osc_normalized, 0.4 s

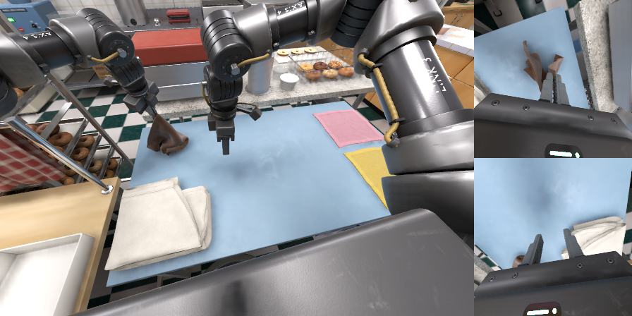R 473 -70 1043, 0 3 -100, -99 14 1, 41. L 712 171 1048, 37 5 -93, 76 -59 27, 4. Base. Head -14 52. Camera 123 -19 1422, 60 -15 -78, -25 -97 0

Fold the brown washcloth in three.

[0.000, 0.000, 0.000, 0.000, 0.000, 0.000, 0.25, -0.121, -0.111, 0.282, -0.087, -0.003, 0.175, 1.00, 0.000, 0.000, 0.000, 0.000, 0.000]
